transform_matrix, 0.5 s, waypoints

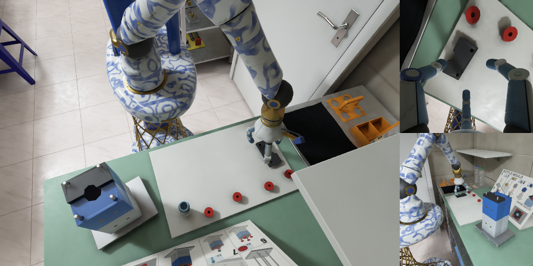R 450 319 887, 14 12 -98, 7 -99 -11, 84, tips 0 -50 147, 43 25 147, -43 25 146. Base. Camera 671 -16 1535, -46 19 -87, 33 94 3
matrix: 0.988 0.067 0.140 0.450 0.050 -0.991 0.120 0.319 0.147 -0.112 -0.983 0.887; gripper: 0.084; thumb: 0.000 -0.050 0.147; index: 0.043 0.025 0.147; middle: -0.043 0.025 0.146
base: 0.000 0.000 0.000

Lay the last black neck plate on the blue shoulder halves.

matrix: 0.998 0.059 0.004 0.459 0.059 -0.998 0.005 0.321 0.004 -0.005 -1.000 0.845; gripper: 0.074; thumb: 0.000 -0.045 0.147; index: 0.039 0.022 0.147; middle: -0.039 0.023 0.146
